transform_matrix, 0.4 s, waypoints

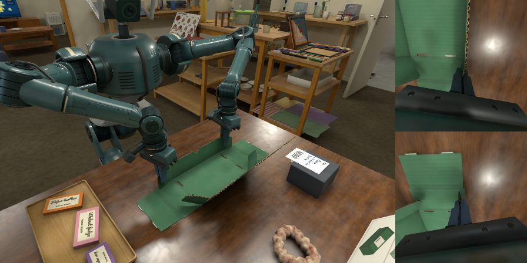R 448 -147 793, 6 7 -100, -98 -20 -7, 2. L 446 147 792, 7 -8 -99, -97 20 -9, 2. Base. Camera 910 -438 1314, -61 58 -54, 68 73 2
right matrix: 0.204 -0.977 0.058 0.448 -0.977 -0.200 0.066 -0.147 -0.053 -0.070 -0.996 0.793; gripper: 0.002
left matrix: -0.210 -0.975 0.074 0.446 -0.975 0.204 -0.084 0.147 0.066 -0.089 -0.994 0.792; gripper: 0.002
base: 0.000 0.000 0.000

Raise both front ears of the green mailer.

right matrix: 0.828 -0.561 -0.006 0.472 -0.561 -0.828 0.032 -0.130 -0.023 -0.023 -0.999 0.793; gripper: 0.000
left matrix: -0.831 -0.556 0.035 0.471 -0.557 0.829 -0.050 0.129 -0.001 -0.061 -0.998 0.793; gripper: 0.000
